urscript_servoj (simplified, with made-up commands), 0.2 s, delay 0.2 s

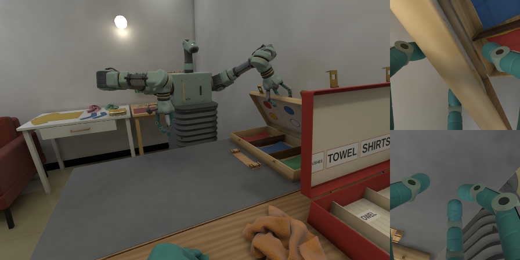R joints 110 54 -102 118 -112 107 29, 423 -263 189, 0 0 -100, -100 0 0, 26, tips 0 -39 147, 11 6 147, -11 6 147. L joints 127 34 -121 96 -132 127 -86, 529 329 301, 11 54 -83, 0 -84 -55, 66, tips 0 41 147, 36 -20 147, -35 -20 147. Torso joints 292. Base. Camera 1248 -411 484, -88 32 -34, 35 94 -3
right: servoj([1.9127, 0.9480, -1.7804, 2.0677, -1.9597, 1.8646, 0.4994])
right: rq_move(208)
right: set_thumb([0.000, -0.039, 0.147])
right: set_index([0.011, 0.006, 0.147])
right: set_middle([-0.011, 0.006, 0.147])
left: servoj([2.2113, 0.5898, -2.1110, 1.6671, -2.2999, 2.2175, -1.5047])
left: rq_move(137)
left: set_thumb([0.000, 0.041, 0.147])
left: set_index([0.036, -0.020, 0.147])
left: set_middle([-0.035, -0.020, 0.147])
set_torso([0.292])
set_base([0.000, 0.000, 0.0000])

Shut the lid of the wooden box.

right: rq_move(209)
right: set_index([0.010, 0.005, 0.147])
right: set_middle([-0.010, 0.006, 0.147])
left: servoj([2.1230, 0.4321, -2.1431, 1.7225, -2.3699, 2.2482, -1.3303])
left: set_index([0.035, -0.019, 0.146])
set_base([0.000, 0.000, -0.0005])
